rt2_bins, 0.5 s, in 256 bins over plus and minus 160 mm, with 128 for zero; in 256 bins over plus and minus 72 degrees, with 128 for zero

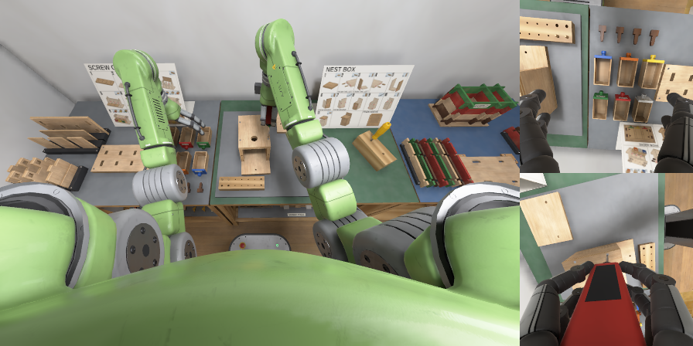R 557 -36 285, 0 -1 -100, -99 16 -1, 33, tips 20 -25 146, 18 25 145, -18 27 146, -18 -23 145. L 522 311 243, 0 -1 -100, -6 100 -1, 126, tips 18 90 137, 18 -90 136, -18 -90 137, -18 90 136. Base. Head 0 65. Camera 97 2 784, 42 0 -91, 0 -100 0

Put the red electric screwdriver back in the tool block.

0 126 75 139 128 128 115 217 128 128 128 128 128 128 128 128 128 128 128 128 127 127 128 128 128 128 1 128 128 128 128 128 128 128 128 128 128 128 128 128 128 128 128 128
